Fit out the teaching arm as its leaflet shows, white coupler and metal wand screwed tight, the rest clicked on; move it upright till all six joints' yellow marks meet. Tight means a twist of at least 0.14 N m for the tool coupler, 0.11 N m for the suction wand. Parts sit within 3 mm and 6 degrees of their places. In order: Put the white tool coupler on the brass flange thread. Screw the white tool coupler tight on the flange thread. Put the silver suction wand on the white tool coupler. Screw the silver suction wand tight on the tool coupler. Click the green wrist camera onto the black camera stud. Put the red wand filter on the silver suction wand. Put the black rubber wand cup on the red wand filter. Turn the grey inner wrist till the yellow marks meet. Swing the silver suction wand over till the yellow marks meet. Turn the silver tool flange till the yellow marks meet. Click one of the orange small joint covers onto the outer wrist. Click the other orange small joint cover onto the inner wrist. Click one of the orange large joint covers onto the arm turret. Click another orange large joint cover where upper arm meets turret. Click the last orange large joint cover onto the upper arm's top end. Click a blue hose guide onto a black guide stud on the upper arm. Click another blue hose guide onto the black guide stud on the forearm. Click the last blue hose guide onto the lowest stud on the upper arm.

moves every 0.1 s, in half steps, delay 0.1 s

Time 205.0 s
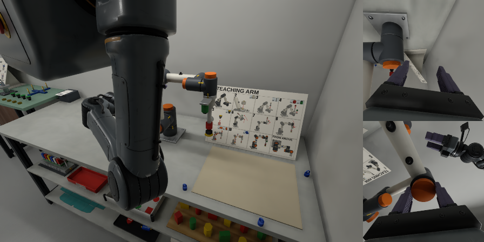C530 R464559437541501591412475540057e476564313 L469591496575565488538473588071e356535463

R505500514
hold
hold
R503500508
R500500504
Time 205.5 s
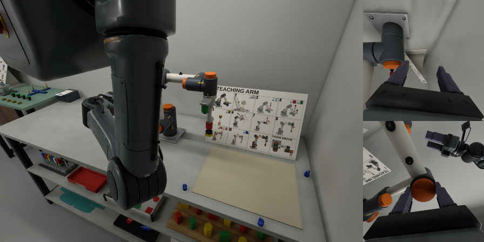C530 R464559437541501591412475540057e476564313 L468592495575565488538473588071e356535463

R500500502
R498500500
hold
hold
hold
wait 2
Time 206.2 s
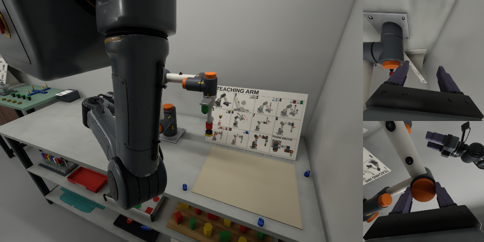C530 R464559437541501591412475540057e476564313 L469591496575565488538473588071e356535463

hold
hold
R498500500500498500515
hold
hold
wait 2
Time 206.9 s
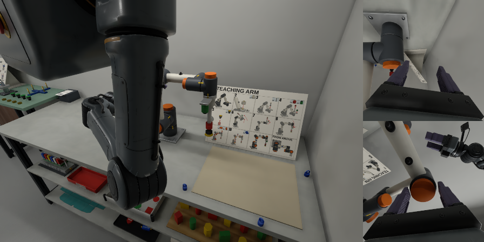C530 R463559437541501591412475539072e476564312 L469591496575565488538473588071e355535463

hold
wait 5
R502500500
hold
hold
hold
